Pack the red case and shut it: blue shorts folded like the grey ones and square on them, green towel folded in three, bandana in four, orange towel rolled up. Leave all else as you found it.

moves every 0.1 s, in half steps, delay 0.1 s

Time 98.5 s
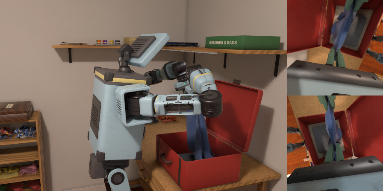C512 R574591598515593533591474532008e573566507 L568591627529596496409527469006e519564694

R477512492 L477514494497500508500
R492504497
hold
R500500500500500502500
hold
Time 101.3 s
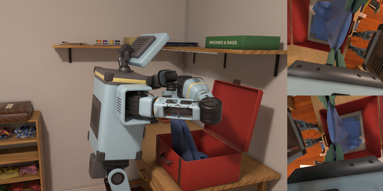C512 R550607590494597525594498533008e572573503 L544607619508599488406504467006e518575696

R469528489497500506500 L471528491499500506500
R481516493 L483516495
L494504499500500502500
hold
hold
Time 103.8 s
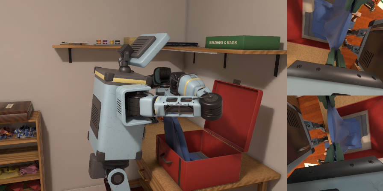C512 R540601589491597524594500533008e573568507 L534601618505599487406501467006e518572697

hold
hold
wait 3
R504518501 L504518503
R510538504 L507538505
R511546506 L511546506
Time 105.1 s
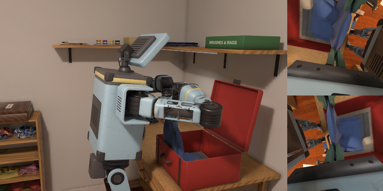C512 R544617591491597524594500533008e573579506 L538617620505599487406500467006e516582699

R521540508 L521542508
R523540508 L521540508
R521542508e497516495 L521540508
R523540506 L523540508
R527534509 L527534511
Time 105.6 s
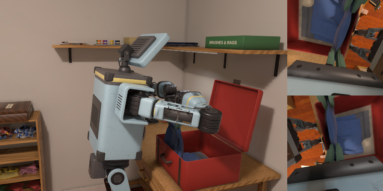C512 R550629593491597524594500533008e572584505 L544629622505599487406500467006e514588700

R533530510 L533530512
R534528512 L534528512
R534528512 L534528512
R534528512 L534528512
R535526510 L534528512
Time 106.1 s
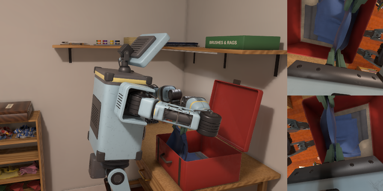C512 R560637597491597524594500533008e572588507 L554637626505599487406500467006e513592699

R533526510 L534528512
R533526512 L534526512
R533528512 L533526512
R531528509 L531528511
R529528509 L529530511e503504494
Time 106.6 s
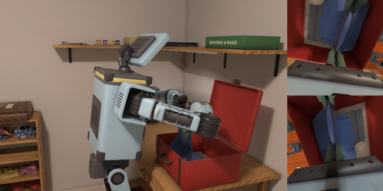C512 R569645600491597524594500533008e572592509 L563645629504599487406500467006e514595697

R529528509 L529528509
R529528509 L531528511
R531528509 L529528511
R531530511 L529528511
R529528511 L531530511
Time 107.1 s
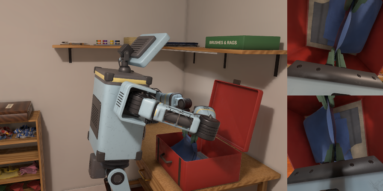C512 R577653603491597524594500533008e572595513 L571653632505599487406500467006e515597694

R529528509 L531530511
R529528509 L529528509
R527528509500500502500 L525526508
R523524506499500504500 L523526508498500502500
R521524508 L521526508
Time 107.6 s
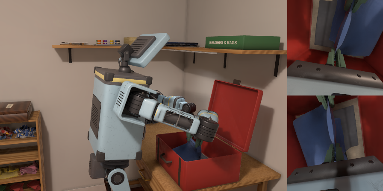C512 R585661605490597524594502533008e572598518 L578661634504599486405499467006e517600690

R521526508500500502500 L521526508500500502500
R521526508497500504500 L521526508500500502500
R519524505 L519524507500500502500
R511514504 L511514506
L504504501
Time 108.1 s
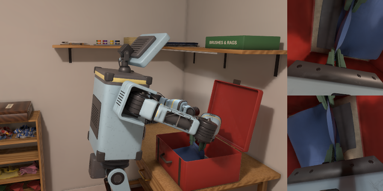C512 R590667607488597523594504533008e572601523 L583667636502599486405497468006e518603685

hold
hold
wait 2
L500500502
hold
hold
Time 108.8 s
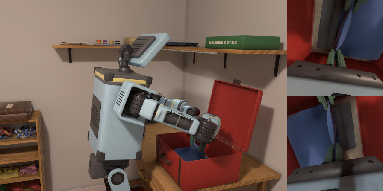C512 R590667607488597523594503533008e572601522 L583667636502599486405497467006e518603685

hold
R510506504500500502500 L509506506
R519512507 L519510509500500502500
R521514508500500502500 L523512510
R521512508 L523512510
R521512508500500502500 L521514510500498500500
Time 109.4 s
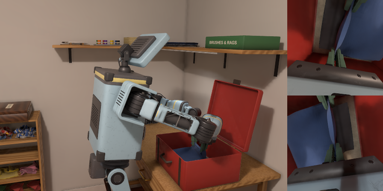C512 R594669609487597523594505533008e572602526 L587669638501599485405496468007e520603681

R519510507 L519512509500498502500
R511506504 L511506506
hold
hold
hold
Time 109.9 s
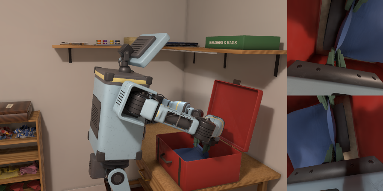C512 R597671610487596523594505533008e572603529 L590671639500599485406495467007e521603678

R502500500500500500504 L502500500500500500505
R502500500500500502507 L504498501500500500508
R502498500
R502496502500500500507 L502496500500500500507
R502496502 L502496500
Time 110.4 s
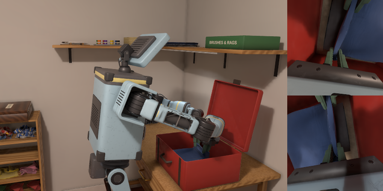C512 R597671610486596523594506533021e572602530 L591671640500599485406495467021e521603678

R502494502 L502494500
R502482500500500498500 L502484500500502498500
R504468501501500496504 L502470500501500496504
R504464501501500496500 L502464502503500494500
R502464502501500496500 L502464500e502478514
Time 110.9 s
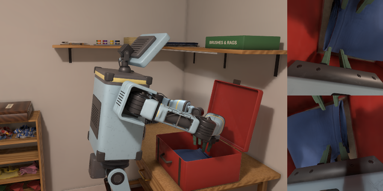C512 R598666610488597523594504533026e573600528 L591666640502599486406497467026e521601680

R502466500503500496500 L504464501501500496500e502476513
R501462496501500496505 L502462500501500496505
R491452482495500495500 L485452504
R479444466491500494504 L467444504500500500503
R475438457487500496500e506456463 L461436503
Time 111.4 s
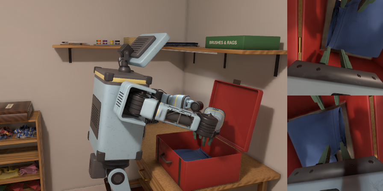C512 R597654608492597522594500533035e574593523 L590655640505599487406500467034e520595687

R473438455487500496503 L459436501500500500504
R475438455487500496500 L461438503
R475438457487500496503 L463438504500500502503
R473436457487500496500 L461438503
R473438457486500498503 L461436503500500502503e487468528
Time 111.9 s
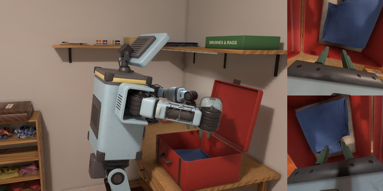C512 R590637596497600510594499533041e575582514 L579637641505599487406501467041e516588697

R475436457486500498500 L461436503e487466526
R476442459489500496500 L463442502e488472522
R486464475492500499500 L477466502
R495488493 L494490501
hold
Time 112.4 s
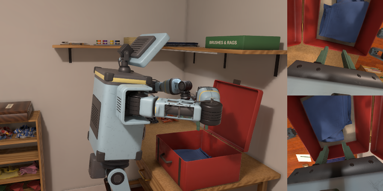C512 R584623586500600500595500533044e574576510 L570623642505599487406501467044e513582702

hold
hold
hold
L498500498
hold
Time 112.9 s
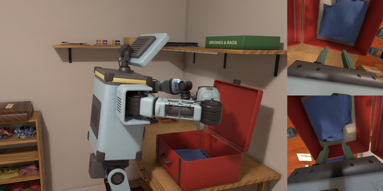C512 R584623586500600500594500533044e574576510 L570623642505599487406500467044e514582702

R498500500
R498500500
hold
hold
B499501500
B497506501
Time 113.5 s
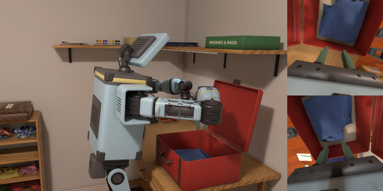C512 R584623586500600500594500533044e574576510 L570623641505599487406500467044e513582702

B494512502
B490518503
B487523504
B485527505
B484530506
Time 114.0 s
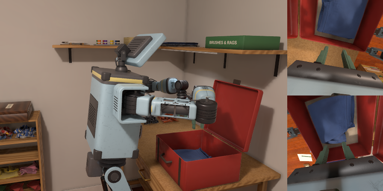C512 R576623594500600500594500534044e566576519 L562624649505599487406500466044e503582710

B482533506
B481534506
B481534506
B482533506
B484530505
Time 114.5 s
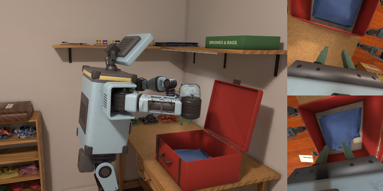C512 R560623610500600500593500536044e551576535 L544623665505599487407500464044e484582724

B486527505
B488523504
B490518503
B493512502
B497506501
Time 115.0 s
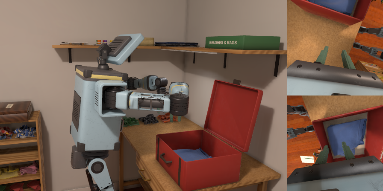C512 R548623622500600500593500537044e542576545 L531623676505599487407500462044e472582733

B500502503
B503504510
L502500500 B507509521
B510514531
B513518541
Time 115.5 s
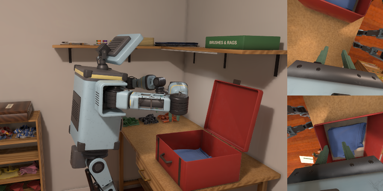C512 R548623629500600500591500542044e547576556 L529623683506599488409500458044e466582740

B516522550
B518525557
B519529564
B521531569
B522533574
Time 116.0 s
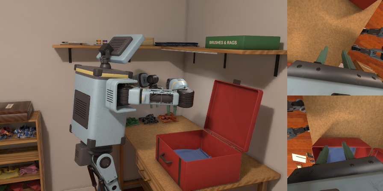C512 R546623670500600500580500560044e561576601 L516623718508599489420500440044e440582761

B523534576
B523535577
B523535578
B523534577
B522533575
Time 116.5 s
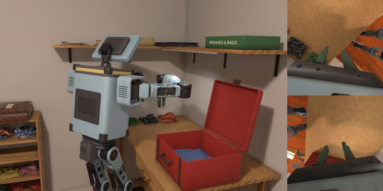C512 R529623724500600500559500581044e563576662 L486623762511599492441500419044e401582780

B521531570
B520529565
B518526560
B516522552
B514519544
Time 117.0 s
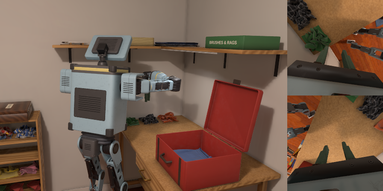C512 R502623764500600500537500593044e552576711 L451624790513599495464500407044e366582786

B511515534
B508511524
B504506514
hold
hold
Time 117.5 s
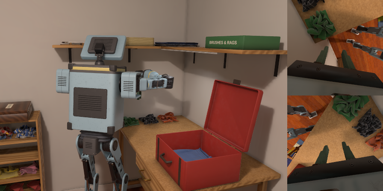C512 R488623778500600500527500596044e545576726 L435624798514599496473500404044e353582786

hold
hold
hold
hold
hold
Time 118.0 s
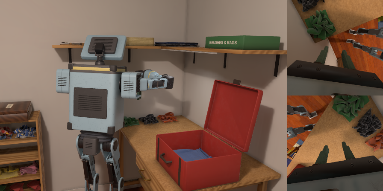C512 R489623777500600500527500596044e545576726 L435623798513599496473500404044e354582786

R498528522500490500500 L514528498501490496500
R497556544500480500500 L527556498499480492500
R495570552500476500500 L531570499498476489500
R495566554500476500500 L531564499500476488500
R495564552500476500500 L531564497502476488500
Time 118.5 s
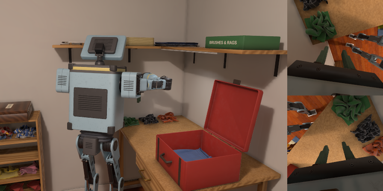C512 R488635786500600499513501599044e540582731 L441635798520598498487501401044e355591784

R493564552502476500500 L531566495502476488500
R495566552502476500500 L531566497500476488500
R495568552500474500500 L531564499500476488500
R495566552502476500500 L529564499500476490500
R495564552502476500500 L529566499500476490500e513536486
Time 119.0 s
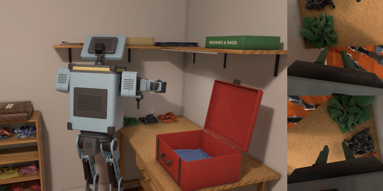C512 R486653801500600499489501599044e529590739 L449653797530595505511501401044e358603781

R496564550502476500500 L529564499500476488500
R494560548502478500500 L529560499502478488500
R497538530500486500500 L516538499501486494500
hold
R500500502
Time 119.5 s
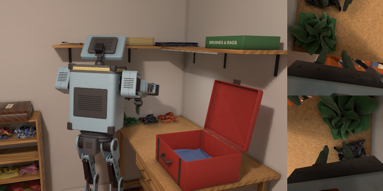C512 R485667812500600499472501596044e518595744 L456667797536593511528500404044e361610778

L500500498
hold
hold
hold
L500500502
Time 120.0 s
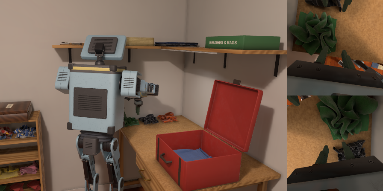C512 R485667812500600500472500596044e518595744 L456667797536593511528500404044e361610778

hold
R500500502
hold
R500500500
R503508496502498500497 L501508496500498502497
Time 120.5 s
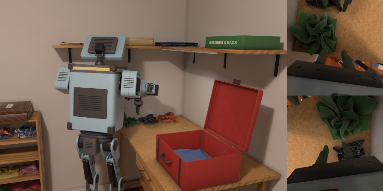C512 R485667812500600500472500596044e518595744 L456667797536593511528500404044e361610778

R503526492504496501500 L499524492501496504500
R506540489504496501497 L498538487501496506497
R506540489504496501500 L498540487501494506500
R506540489504496501496 L498538489501494506497
R506540489506496501500 L498538487501494506500
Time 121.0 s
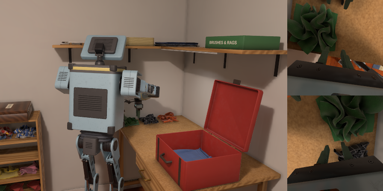C512 R486677809499600503469497595034e520600741 L455676794530594513532502405035e363614775

R503540492504496501500 L497538491501496504500
R501540496 L498538498
R500540500 L500540500
R500540502 L500540500
R499532506 L499532506
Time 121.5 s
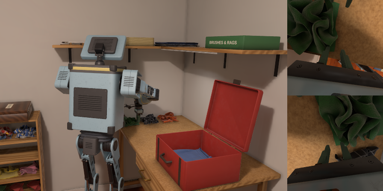C512 R486688808499600505467495594034e518605740 L455687793528595514534503406035e366619772

R498524514 L495524515e504500501
R496518513 L495518517
R497516508 L496518510
R498514500 L498516502
hold
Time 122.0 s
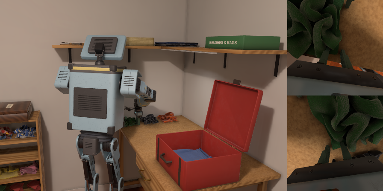C512 R486692810499600505467495594034e513608742 L454691796529595514534504406034e366619772

R500504500500500500500
hold
hold
L498502500
L499492496
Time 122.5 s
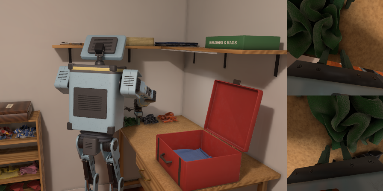C512 R486693810498600505467494594034e513608741 L454691796528595515534504406035e366619772

L501484494
L501478492
L504484489
L505494483
L508500477
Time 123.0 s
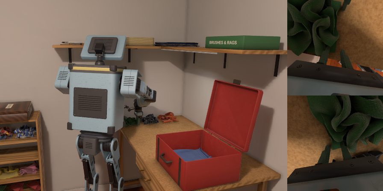C512 R486693811498600505467494594034e513608742 L455687793528595514534504406035e365619773

L508502479
L504508489
L501512496
L500516500
L500514502
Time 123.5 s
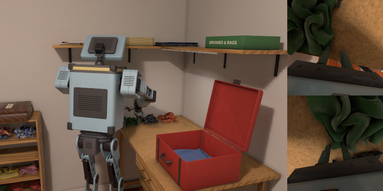C512 R486693811499600505467494594034e513608742 L456690790528595514534504406035e366621771

L498510510
L495504515
L495500519
L494500521
L495502519
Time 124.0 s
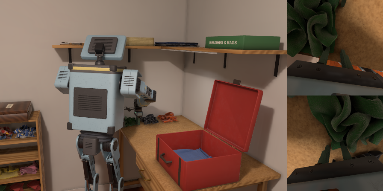C512 R486693811499600505467494594034e513608742 L455691794528595514534504406035e366620772

L495502517
L496506511
L499510504
L500508500
hold
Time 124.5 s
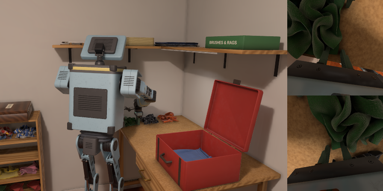C512 R486693810499600505467494594034e513608742 L454692796529595514534504406034e366620772

R500504500
hold
R500504500500500500497 L500506500500500500496
R500504500502500500500 L500506502502498502500
R500504500504500501497 L500506502504498503494
R500502502504500501500 L500504500504498501500
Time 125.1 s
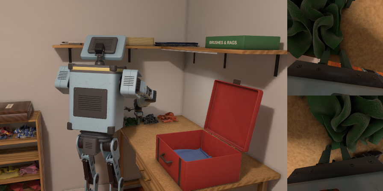C512 R486693811498600507467492594028e514608741 L454692797527595516535506406028e367620772

R500502500504500501497 L500504500504498501496
R500502502506500503500 L500504500504498501500
R500504500506500503496 L500504500504500503497
R502502502504500501500 L500504500504500503500
R502502502504500501494 L500504500504498501493
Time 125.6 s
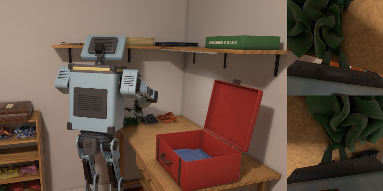C512 R486693811496599512467487594021e516608740 L454692797526594521536511407021e367620771

R500502502
R500502500500500500495 L498504502500500500494
R500502502 L497504504
R499502504500500500497 L495504505500500502496
L495504507
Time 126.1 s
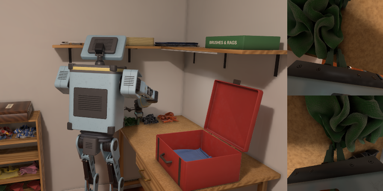C512 R486693812496599514467486593006e517609739 L454691797526594522536511407006e367620771

R497502504500500500495
R497502506 L495506505
L495506503
R499500504 L496506501500498500495
hold
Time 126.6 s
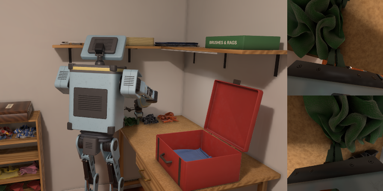C512 R485693812496599513467486593003e516609740 L454692798526594522537512408000e367620771

L498506500
L498506500500500502500
hold
hold
R503492494 L498498498500500500510
R506482489 L499490496500500500508
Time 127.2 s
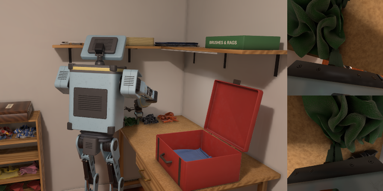C512 R485693812496599514467486593003e517608740 L454691798526594522537512408000e366620772

R510480488 L499486494
R511480486 L501482492498500502509e501486508
R513482482498500502500 L501482492494500509500
R519484481497500504500 L501480494491502515515
R522486477499500506500 L501480492489502518500
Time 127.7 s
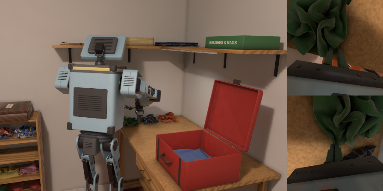C512 R488687808495599513467486593003e525605736 L454687796522596520536511407022e369617774

R522484477499500506500 L501478492489500518509
R522484477497500506500 L501478494489500518500
R522484477497500506500 L501478494489502518510
R522484475497500506500 L501478492489502518500
R522486477499500506500 L501480492489500516500
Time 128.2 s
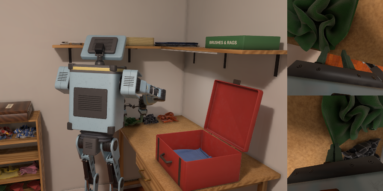C512 R495682802490599512468486594003e534603730 L454681795505599509533507406044e378611775

R513492486499500504500 L501488496494500511500
hold
hold
L498500500
hold
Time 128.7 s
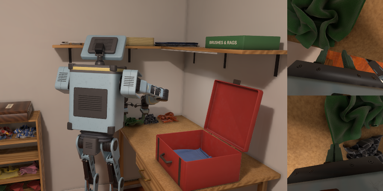C512 R497681800488599511468485594003e536602728 L454678794498600505533506406044e381610774

hold
hold
R500502500
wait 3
L501510494502502500496
L502518486506506501492
